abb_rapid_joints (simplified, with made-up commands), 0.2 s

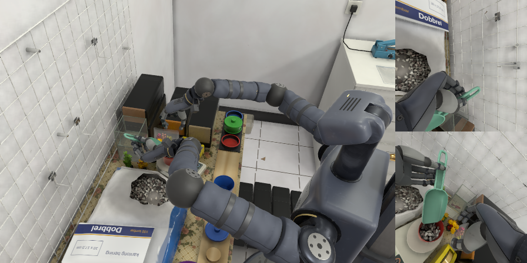R joints 86 32 -72 81 67 -68 27, 677 -113 189, 4 4 -100, 93 38 6, 45, tips 15 17 125, 24 76 125, 6 76 125, -10 40 66, -21 39 60. L joints 111 13 -125 91 -143 70 62, 722 66 232, 96 -27 6, -24 -69 68, 0, tips 14 -39 124, 21 -53 125, 3 -51 126, -12 -50 119, -28 -48 109. Torso joints 516. Base. Camera 125 691 1044, 36 -65 -67, -86 -50 3
T_ROB_R: MoveAbsJ [85.9,31.6,-72.3,80.7,67.2,-68.0,27.1], v10, fine, tool0;
T_ROB_R: g_MoveTo 44.7;
T_ROB_R: Set_thumb [15.3,16.7,124.6];
T_ROB_R: Set_index [23.8,76.5,125.4];
T_ROB_R: Set_middle [6.3,76.3,125.2];
T_ROB_R: Set_ring [-9.6,40.5,66.1];
T_ROB_R: Set_little [-21.4,39.0,59.8];
T_ROB_L: MoveAbsJ [110.8,12.8,-124.9,90.9,-143.4,70.5,62.4], v10, fine, tool0;
T_ROB_L: g_MoveTo 0.0;
T_ROB_L: Set_thumb [14.0,-38.5,124.0];
T_ROB_L: Set_index [21.1,-52.9,125.2];
T_ROB_L: Set_middle [3.3,-51.1,125.9];
T_ROB_L: Set_ring [-11.7,-49.8,119.0];
T_ROB_L: Set_little [-27.8,-47.9,108.6];
Set_torso [515.6];
Set_base [0.0,0.0,0.0];

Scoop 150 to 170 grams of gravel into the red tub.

T_ROB_R: g_MoveTo 44.3;
T_ROB_R: Set_thumb [15.4,16.7,124.6];
T_ROB_R: Set_index [24.0,75.8,125.5];
T_ROB_R: Set_middle [6.3,75.8,125.4];
T_ROB_R: Set_ring [-10.5,40.5,65.6];
T_ROB_R: Set_little [-21.1,38.7,60.0];
T_ROB_L: MoveAbsJ [110.1,12.9,-123.7,90.9,-144.2,71.7,61.2], v30, fine, tool0;
T_ROB_L: Set_thumb [14.3,-65.9,111.5];
T_ROB_L: Set_index [19.7,-37.8,118.2];
T_ROB_L: Set_middle [4.2,-44.3,122.8];
T_ROB_L: Set_ring [-11.2,-46.1,116.9];
T_ROB_L: Set_little [-27.6,-45.3,107.7];
Set_base [-0.1,0.0,0.0];
